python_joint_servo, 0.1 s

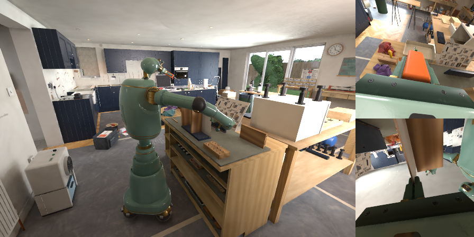R joints 94 59 -125 68 -127 -103 87, 489 -294 1077, 4 100 5, -100 4 0, 3. L joints 55 79 2 108 109 -102 47, 467 490 1358, 87 0 -49, -2 -100 -2, 42. Torso joints 365. Base. Camera -244 -1216 1431, 41 85 -32, 90 -43 -1
right.servo_j([1.634, 1.026, -2.180, 1.192, -2.219, -1.797, 1.525])
right.gripper.move(0.003)
left.servo_j([0.960, 1.385, 0.040, 1.884, 1.902, -1.777, 0.823])
left.gripper.move(0.042)
torso.move(0.365)
base.move(0.000, 0.000, 0.000)

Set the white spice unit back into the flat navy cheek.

right.servo_j([1.631, 1.023, -2.176, 1.201, -2.216, -1.787, 1.513])
right.gripper.move(0.000)
left.servo_j([0.958, 1.386, 0.043, 1.885, 1.902, -1.776, 0.823])
left.gripper.move(0.032)
